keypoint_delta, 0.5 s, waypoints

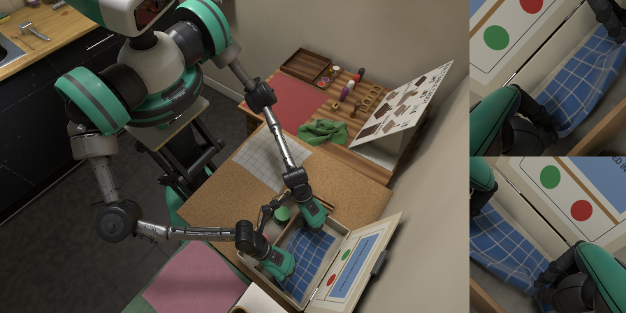R 92 864 149, 6 100 -5, 89 -8 -46, 0, tips 14 41 125, 25 48 125, 3 48 125, -10 43 56, -22 42 51. L 194 896 282, 2 100 0, -61 1 79, 0, tips 15 -40 125, 25 -50 126, 6 -51 125, -10 -40 63, -21 -40 57. Base. Camera 926, -6 84 55, 100 7 0

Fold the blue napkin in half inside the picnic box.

R500500500t503524490i495489495m503492495r500500500l501499500 L500470500510500490510498490t502477491i496511495m499508496r500500495l500499497
